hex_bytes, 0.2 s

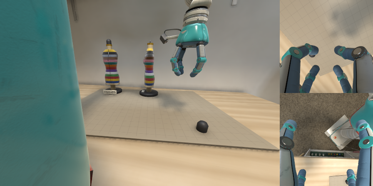R 318 -180 -143, -12 94 -33, -63 19 75, 126, tips 0 -73 123, 72 0 123, 0 72 123, -72 0 123. L 151 31 309, -1 100 0, -16 0 99, 43, tips 0 28 123, 28 0 123, 0 -28 123, -28 0 123. Base. Head 56 18. Camera 189, 0 31 95, 100 0 0

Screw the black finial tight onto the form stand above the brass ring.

8008008008008008000008008008008008008008008008008008008007DD6499D481281475CA77800800800800800800800800800800800800800800800800800
